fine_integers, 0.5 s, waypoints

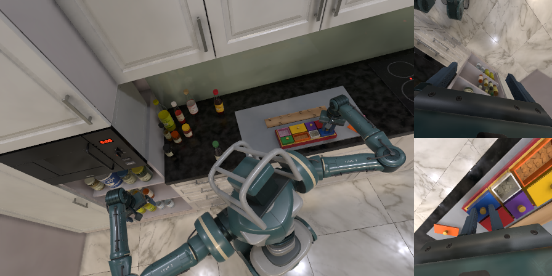R 154 -575 72, 0 0 -100, 83 56 0, 26. L 336 421 205, 0 0 -100, 0 100 0, 110. Base. Camera -152 150 1118, 55 -16 -82, -55 -81 -21
15386,-57534,7232,14793,27676,12,2588,33599,42071,20453,-2,31416,-1,11000,0,0,0

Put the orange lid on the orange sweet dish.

11395,-64802,10382,14673,27720,9,2588,33598,42075,20454,0,31418,-5,11000,-37,-80,-7
